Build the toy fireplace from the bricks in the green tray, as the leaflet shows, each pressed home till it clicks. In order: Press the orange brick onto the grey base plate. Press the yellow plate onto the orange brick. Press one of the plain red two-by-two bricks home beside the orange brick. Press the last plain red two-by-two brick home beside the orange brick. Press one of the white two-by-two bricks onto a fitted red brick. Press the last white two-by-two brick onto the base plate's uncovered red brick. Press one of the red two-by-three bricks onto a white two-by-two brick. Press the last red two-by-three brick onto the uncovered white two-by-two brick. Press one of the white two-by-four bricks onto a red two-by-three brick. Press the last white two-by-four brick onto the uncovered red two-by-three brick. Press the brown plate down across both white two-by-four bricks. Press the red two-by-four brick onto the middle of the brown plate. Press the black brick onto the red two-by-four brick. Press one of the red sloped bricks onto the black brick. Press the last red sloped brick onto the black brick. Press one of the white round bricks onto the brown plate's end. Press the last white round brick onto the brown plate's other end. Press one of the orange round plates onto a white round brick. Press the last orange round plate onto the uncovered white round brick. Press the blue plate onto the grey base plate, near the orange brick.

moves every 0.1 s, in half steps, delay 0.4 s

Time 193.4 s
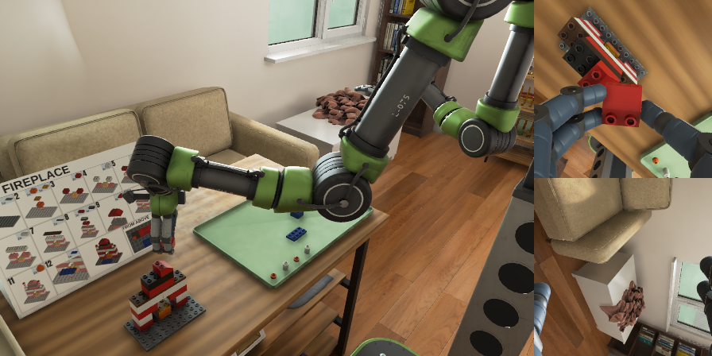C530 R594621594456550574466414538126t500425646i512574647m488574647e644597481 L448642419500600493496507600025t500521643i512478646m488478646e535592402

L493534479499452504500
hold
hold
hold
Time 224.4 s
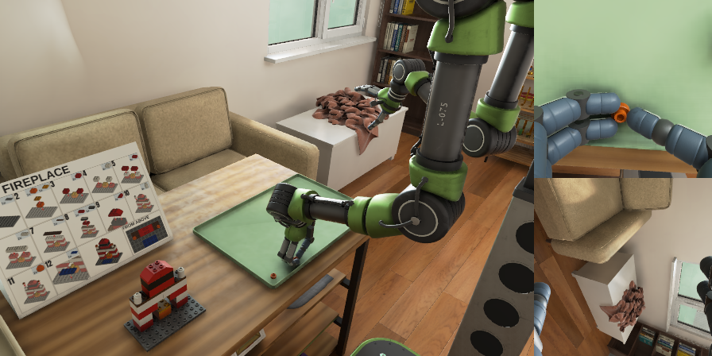C530 R594621594456550574467414538126t500425646i512574647m488574647e644597481 L526686460500600500569500573006t500512630i512489631m488489631e574597395

L500496498
hold
L500496500
L500494500
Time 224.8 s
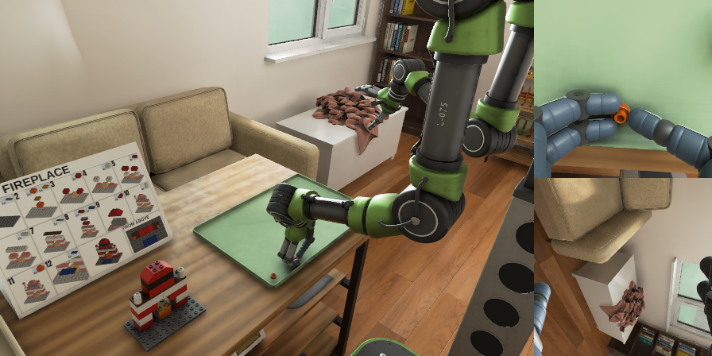C530 R594621594456550574467414538126t500425646i512574647m488574647e644597481 L527687460500600500569500573006t500512629i512489630m488489631e574597395

hold
L502492498
L502488498
L502480498
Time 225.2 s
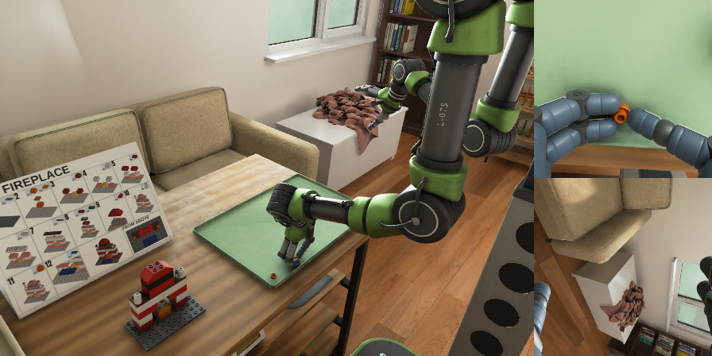C530 R594621594456550574466414538126t500425646i512574647m488574647e644597481 L527686460500600500569500573006t500512629i512489631m488489631e575597395

L502470498
L502464498
L502472498
hold
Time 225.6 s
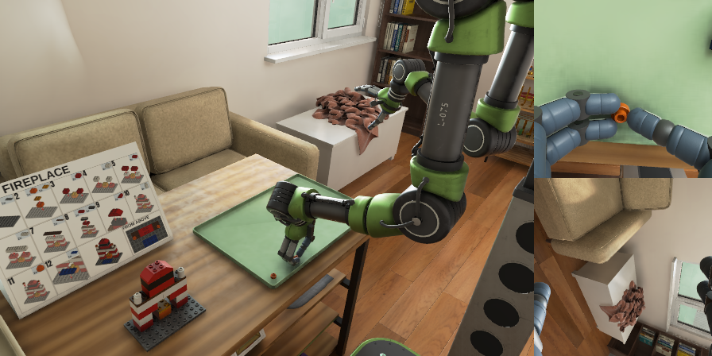C530 R594621594456550574466414538126t500425646i512574647m488574647e644597481 L527685460500600500569500573006t500512629i512489631m488489631e575597394

hold
hold
L472488484500494500500
L439476466500484500500
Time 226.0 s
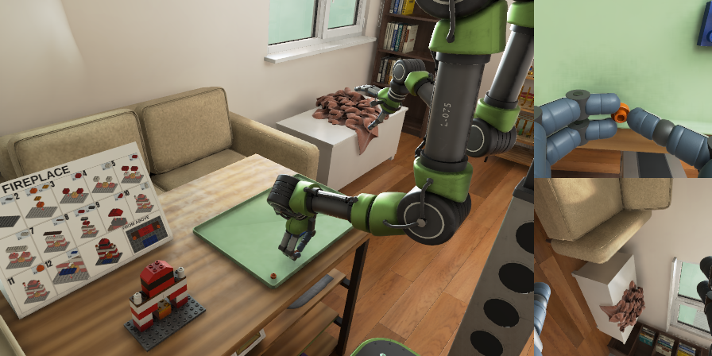C530 R594621594456550574467414538126t500425646i512574647m488574647e644597481 L527680460500600500569500573006t500512629i512489631m488489631e577597393

L408464448500460502500
L395458440500438502500
L388456434500422500500
L384456433500416500500
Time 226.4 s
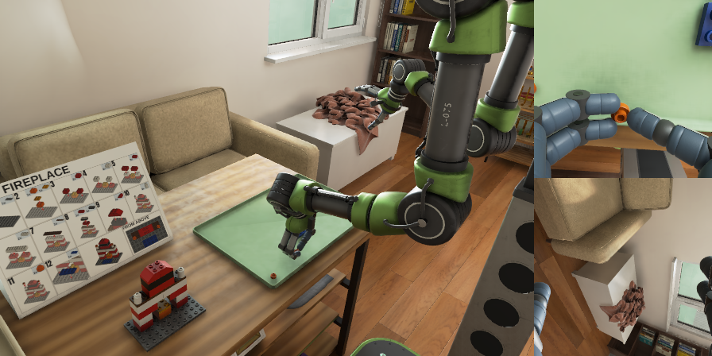C530 R594621594456550574466414538126t500425646i512574647m488574647e644597481 L526679459500600500568500573006t500512629i512489631m488489631e577597393

L384456431500416500500
L384454431500416502500
L384454431500414502500
L384454433500414502500
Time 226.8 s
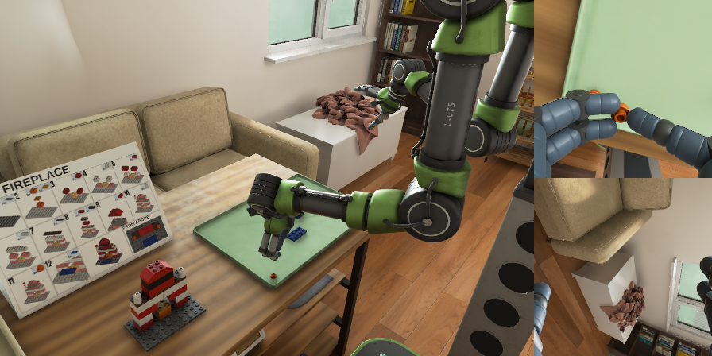C530 R594621594456550574467414538126t500425646i512574647m488574647e644597481 L509673450500600501543499590006t500512629i512489631m488489631e577597396

L382454433500414502500
L382454433500414500500
L382458431500414500500
L384466435500420502500
